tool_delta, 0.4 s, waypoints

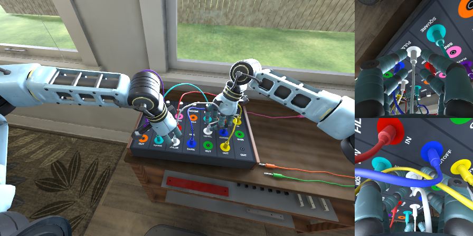R 141 436 357, -25 97 -9, 35 0 -94, 20, tips 19 -19 131, 19 18 131, -19 18 131, -19 -18 131. L -25 414 289, 21 96 15, -58 0 82, 19, tips 18 18 131, 19 -18 131, -19 -17 131, -19 18 131. Base. Camera 537, 0 75 67, 100 0 0

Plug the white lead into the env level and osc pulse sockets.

R493501481500500500491t500505498i500491497m500491497r500510497 L500500500500500500501t500501500i500500500m500500500r500500500 B500500500
